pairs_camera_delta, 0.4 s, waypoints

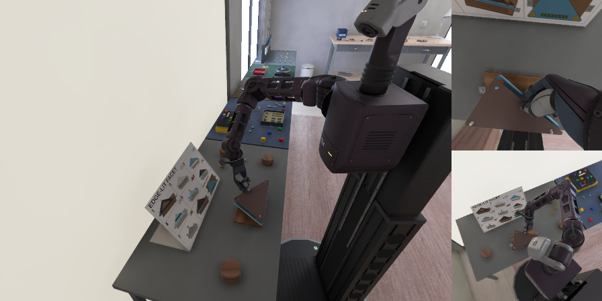R 93 167 929, 57 74 -36, -19 55 81, 0, tips 12 37 104, 20 44 105, 5 45 105, -9 36 47, -18 35 43. Base. Camera 1501, -3 -81 -59

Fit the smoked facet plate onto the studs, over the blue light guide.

position x=-6 y=-2 z=+7 rotation rx=+0.0 ry=+0.0 rz=-0.1 thumb thumb_x=+1 thumb_y=+7 thumb_z=-3 index index_x=-1 index_y=-4 index_z=-1 middle middle_x=+0 middle_y=-4 middle_z=-2 ring ring_x=+1 ring_y=-1 ring_z=+1 little little_x=+1 little_y=-1 little_z=+1 | base forward=+0 left=+0 turn_left=+0.0
